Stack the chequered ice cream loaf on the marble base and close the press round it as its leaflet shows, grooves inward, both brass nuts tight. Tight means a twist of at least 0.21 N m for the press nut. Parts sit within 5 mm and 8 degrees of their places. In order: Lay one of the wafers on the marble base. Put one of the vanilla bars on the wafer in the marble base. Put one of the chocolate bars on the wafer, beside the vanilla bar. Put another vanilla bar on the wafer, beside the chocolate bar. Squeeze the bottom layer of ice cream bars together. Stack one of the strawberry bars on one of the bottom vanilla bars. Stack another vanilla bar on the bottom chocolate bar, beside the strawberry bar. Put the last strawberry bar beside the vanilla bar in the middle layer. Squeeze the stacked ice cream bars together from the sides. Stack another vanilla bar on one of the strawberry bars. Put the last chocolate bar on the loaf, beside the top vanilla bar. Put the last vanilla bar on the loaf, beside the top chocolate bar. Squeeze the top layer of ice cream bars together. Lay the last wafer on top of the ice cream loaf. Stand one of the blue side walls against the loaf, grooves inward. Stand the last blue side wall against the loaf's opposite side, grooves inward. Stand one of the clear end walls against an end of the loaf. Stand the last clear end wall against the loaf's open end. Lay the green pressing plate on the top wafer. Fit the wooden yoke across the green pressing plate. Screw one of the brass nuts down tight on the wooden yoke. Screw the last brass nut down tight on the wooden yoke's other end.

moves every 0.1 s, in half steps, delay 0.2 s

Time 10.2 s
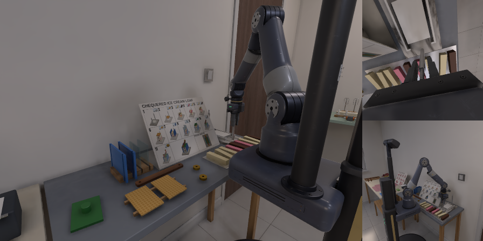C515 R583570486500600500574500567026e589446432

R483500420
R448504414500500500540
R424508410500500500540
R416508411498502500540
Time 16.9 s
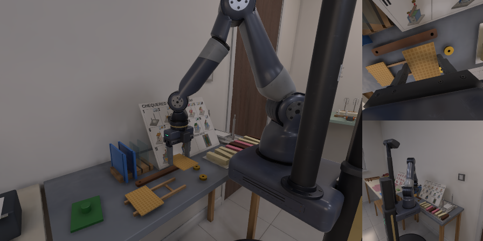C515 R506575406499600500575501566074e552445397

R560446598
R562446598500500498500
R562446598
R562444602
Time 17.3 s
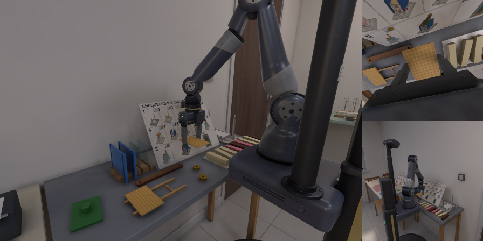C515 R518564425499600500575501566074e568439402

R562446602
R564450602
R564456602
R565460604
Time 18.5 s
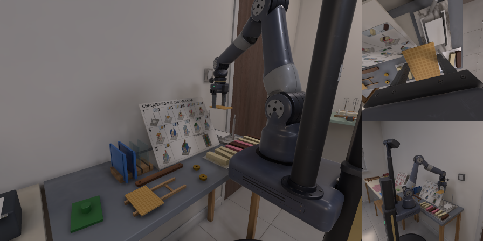C515 R560543493499600499575501566074e583443425

R538594563
R525606543
R512600522
R506588511
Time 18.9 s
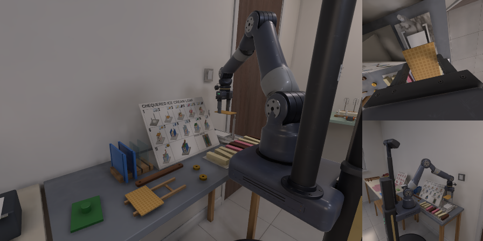C515 R571563510500600499575501566074e583454443

R504572503
R500556500
R500536498
R500522498
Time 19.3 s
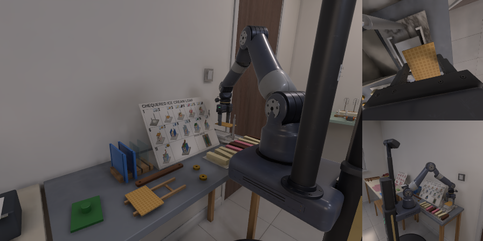C515 R572578512500600499575500566074e582462452

hold
R500502498
hold
hold
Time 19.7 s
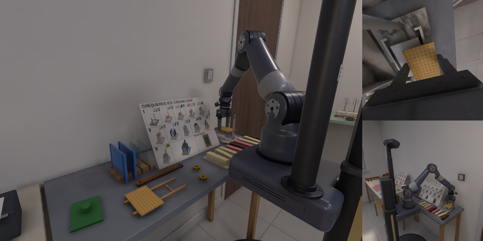C515 R572582512500600500575500566074e582463453

hold
hold
hold
R500498498
R499498496
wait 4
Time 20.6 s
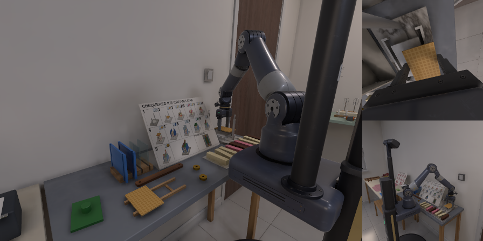C515 R572582511500600500575500566074e582463453

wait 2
R485502493
R469506489502498500500
R464512488
R467516488
R481520493
R494520497
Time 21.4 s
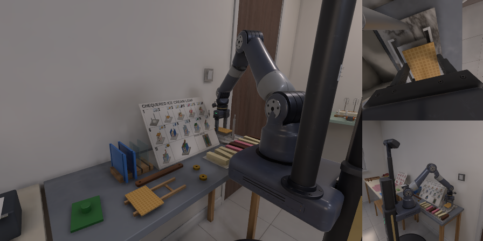C515 R565584509500600500574500567074e578464453

R500514498
hold
hold
R502500498500500500510
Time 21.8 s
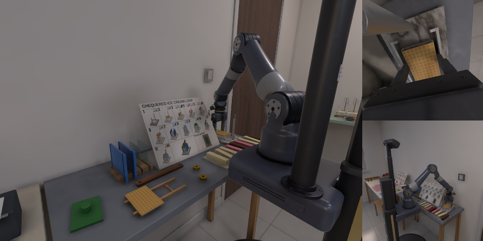C515 R564588509500600501574500567074e577465454

hold
hold
hold
hold
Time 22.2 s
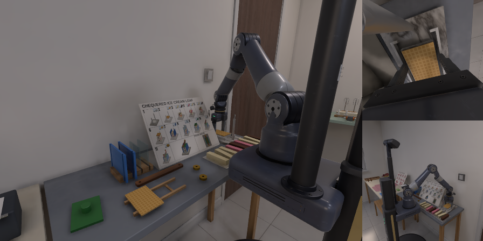C515 R564588509500600501574500567084e577465454

hold
R500486498
R503472496
R513460486
R527454472
R547446453
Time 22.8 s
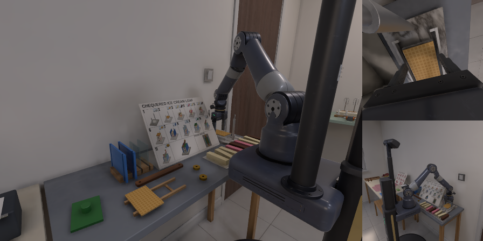C515 R565583507500600500574500567084e578462451

R564444436498500500500
R574458423
R581476416500502500500
R581496416
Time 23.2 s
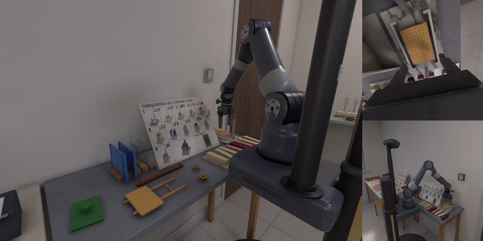C515 R577572495500600500574500567084e586450439

R572514425
R559530437
R547540451498502500460
R532542467498502500460
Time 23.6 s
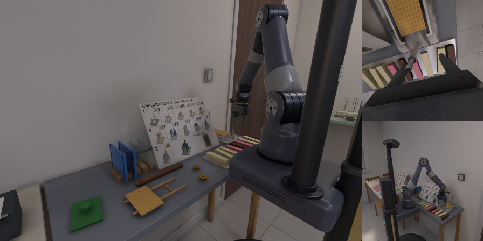C515 R593575478500600501575500566084e593445432

R520538477500500500460
R510526488500500498464
R507516493
R502508498
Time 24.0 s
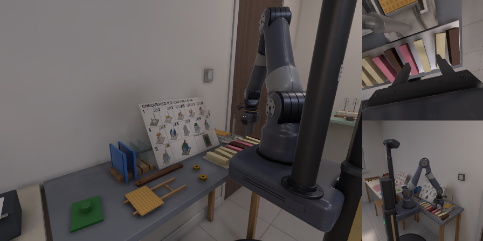C515 R598582473499600500575500566059e596448436

hold
hold
hold
hold
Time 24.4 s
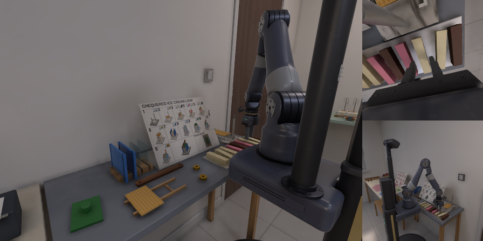C515 R598584473500600500575500566036e596449437

R500512502500498502497
R499524504500498502496
R500532502
R500532500500500500497
R500524500
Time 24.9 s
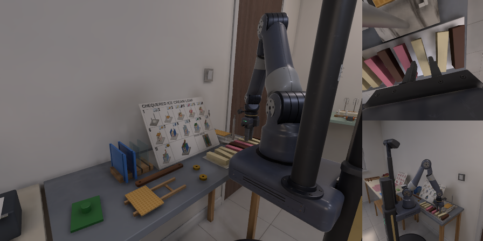C515 R598589473499600500575501566029e597452441

R500514500500500500497
R500506498
R500502500502500498497
hold
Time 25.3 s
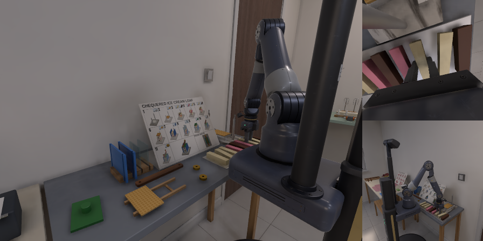C515 R598592474499600500575501566025e597454445

R500500500500500500500
hold
hold
R500482498
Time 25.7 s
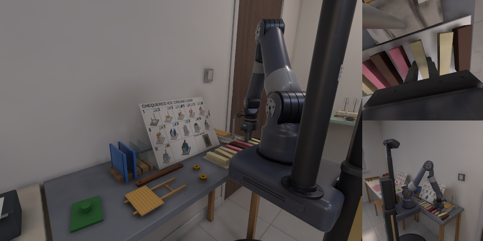C515 R598592474500600500575500566024e597454445

R500460500
R498428502
R495400505
R493382505
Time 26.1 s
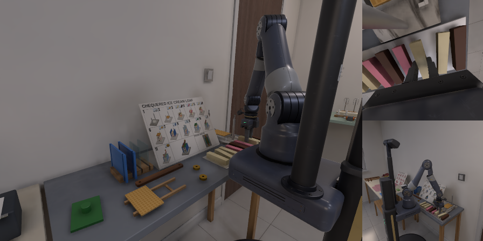C515 R598584474500600500575500566024e596449437

R491374507
R486372512
R479374517
R465384526
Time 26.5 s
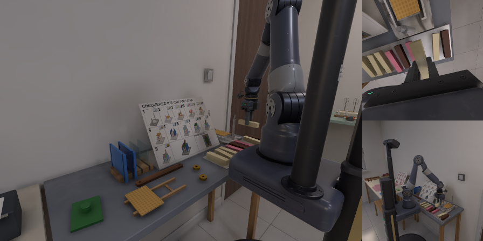C515 R596557476500600500575500566024e594439415

R451394540
R430424555
R414460566
R411506570
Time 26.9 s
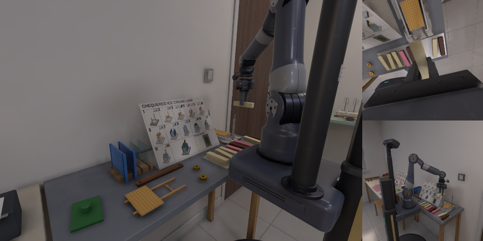C515 R585534484500600500575500566024e592437409

R416548565
R432586551
R451608538
R467618525
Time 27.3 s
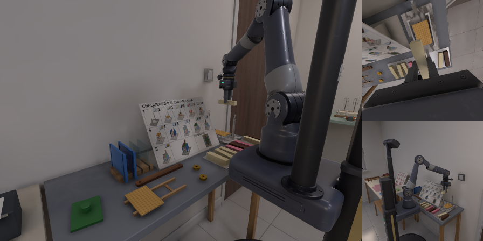C515 R567543497500600499575500566024e584443426

R479618515
R488608508502498500500
R493592505
R496572501
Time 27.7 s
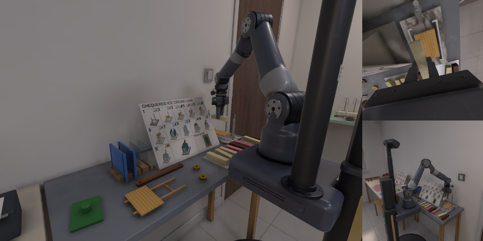C515 R562568501500600499574500567024e579453441

R496556501
R498538502
R500522500
hold
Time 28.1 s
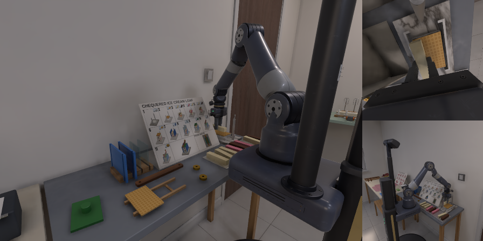C515 R561581502500600500574500567024e576459448

hold
hold
R500506498
R500512498
R500512498
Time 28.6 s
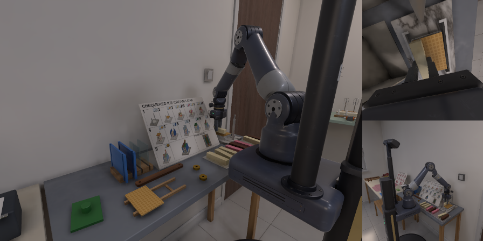C515 R561582502500600500574500567024e576460449

R500508500
hold
R502500498
R502500498
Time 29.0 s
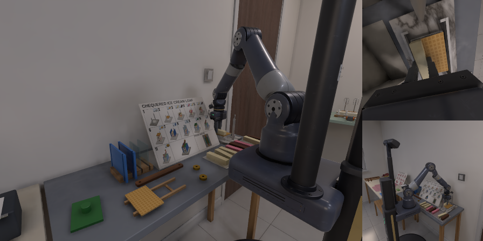C515 R561584502500600500574500567024e576461450

hold
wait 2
R500500498500500500503
hold
R500492498
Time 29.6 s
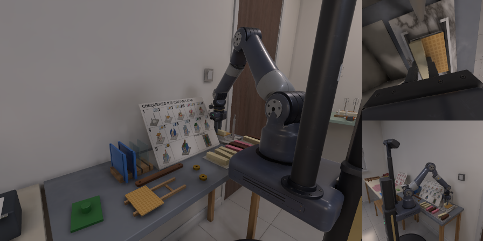C515 R561585502500600500574500567024e576461450

R500478500
R503468494
R509462485
R516460466
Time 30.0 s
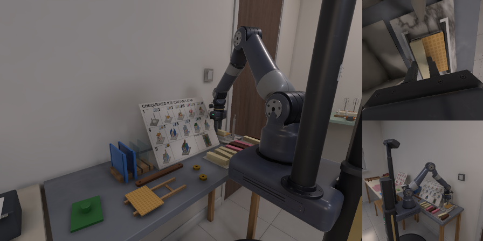C515 R561581502500600500574500567027e576459448

R526460444
R532462428500500500509
R535466425
R532476428
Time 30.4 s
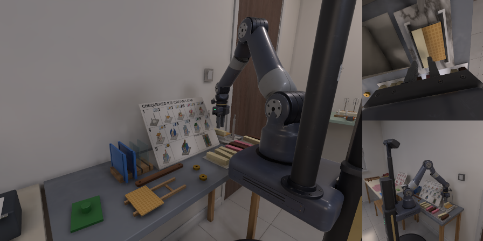C515 R565573493500600500574500567028e580450437

R530492434
R530512434
R532532428
R532544428
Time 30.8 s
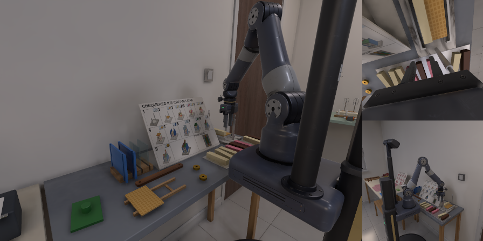C515 R572570478500600501574500567036e584444427

R529544438
R523538449
R519532461
R513524470
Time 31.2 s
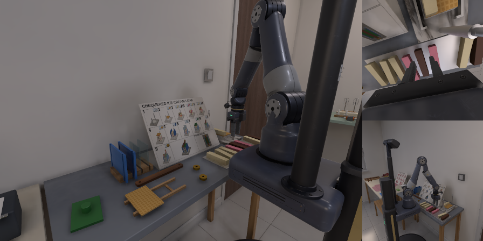C515 R578579464500600500574500567036e585444428

R509514481
R506506491
hold
hold
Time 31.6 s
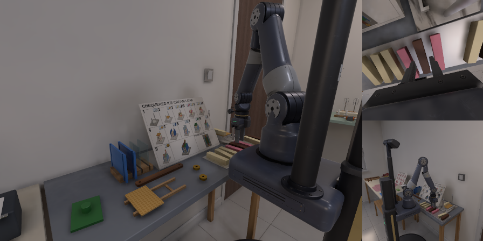C515 R581584458500600500574500567036e586445430

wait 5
R500500500
hold
hold
R500512500500502502497
R498526502500502502496
R500532502
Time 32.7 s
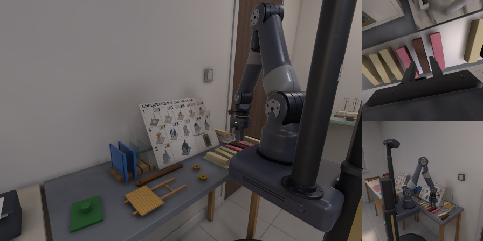C515 R581584458500600500574500567036e585446432

R500532500500500500497
R500524498
R500514498500500500497
hold
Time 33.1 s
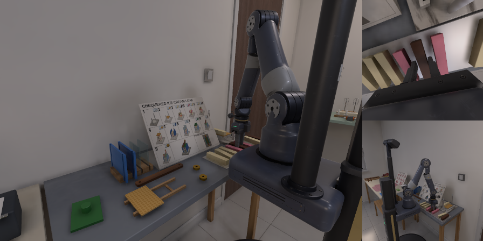C515 R580591458499600500575501566029e584451439

R500502500500500500497
hold
R500500500
hold
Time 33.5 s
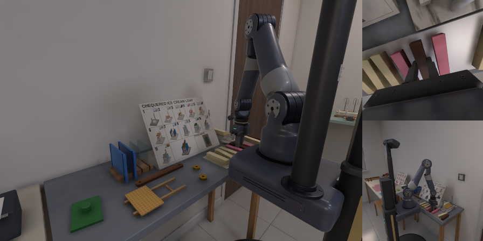C515 R580592458499600500575501566024e584451440

hold
R500482502500500500497
R499462506500500500496
R496432522500500500508
R491406539
R489392551
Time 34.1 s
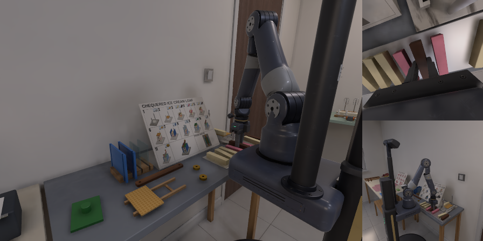C515 R580587459499600500575501566024e585446432

R486388558
R484388568
R483396576
R479412590
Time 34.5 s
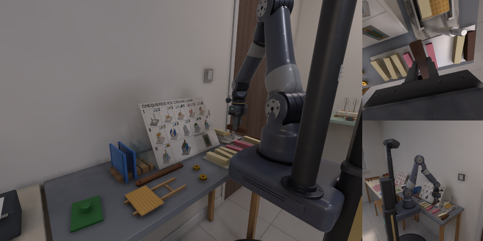C515 R577563471499600500575501566024e588439417

R474432603
R474474605
R475516599
R480560582502500500500
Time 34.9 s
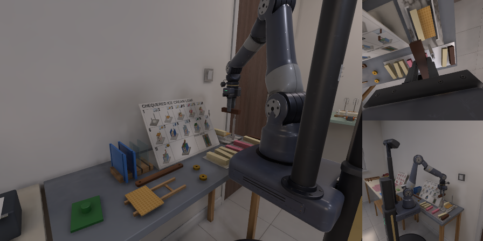C515 R572546494500600499575501566024e586442424

R486592558
R492598535
R495592517
R499574506
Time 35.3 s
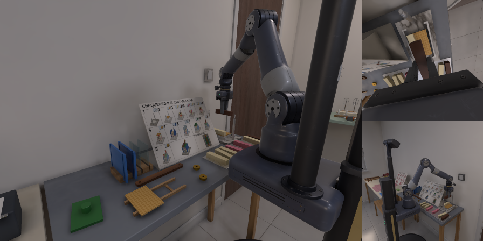C515 R568560507500600499575501566024e582453442

R500560502
R500538500
R500524498
hold
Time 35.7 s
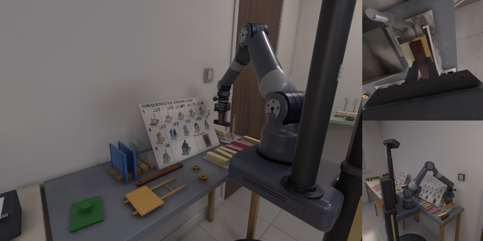C515 R568575509500600500575501566024e581459449

hold
hold
hold
R500508498500498500500
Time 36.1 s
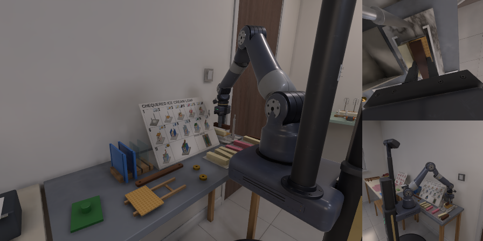C515 R568577509499600500575500566024e580459449

R500518498
R500526498
R500528498
R500524500
R500514500
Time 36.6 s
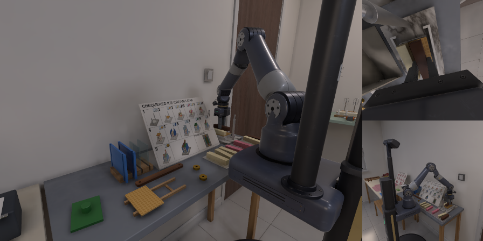C515 R568583508500600500574501567024e580462452

R500506498
hold
hold
R500500498500500500510
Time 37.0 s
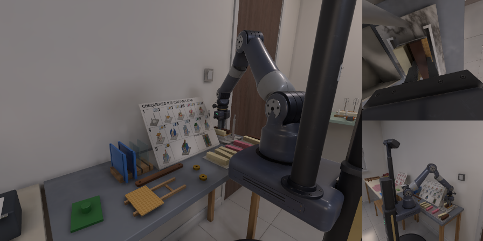C515 R568584509500600500574500567024e580463453

R500500498500500500504
R502492498
R502476498
R507454495
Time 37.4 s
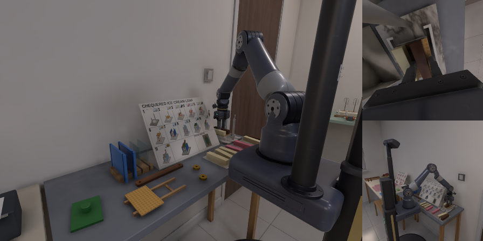C515 R568584509500600500574500567028e580463453

R518434487500502500500
R534416477500504500507
R548402470500506500500
R553402464500508500500
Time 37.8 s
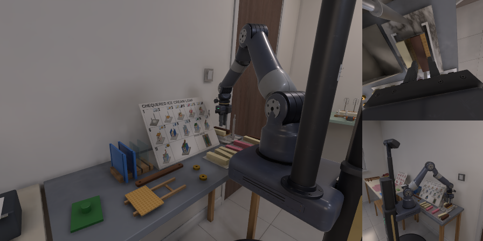C515 R573568505500600500576500566033e583455445

R551410464500508500500
R546424469500506498500
R541440473498506498500
R541466475498506500500
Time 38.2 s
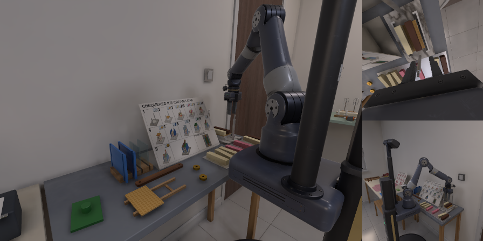C515 R582551499500600501579500562035e589444429

R539494474
R541528473500504500500
R548564468500506500500
R550588466500508500500
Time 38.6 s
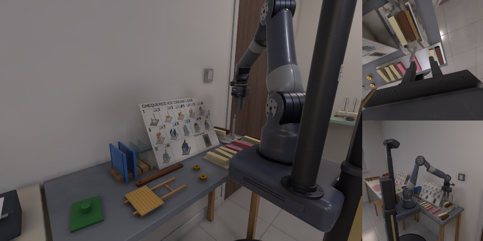C515 R593551492500600500581500558035e593442424

R550598468500508500500
R544592471500506498500
R537580474500504498500
R530568479500504500500
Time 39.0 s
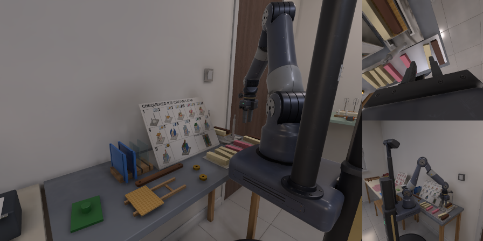C515 R602570486500600500584500555035e597446432

R523554486
R516538489
R512524492
R507512495500502498500
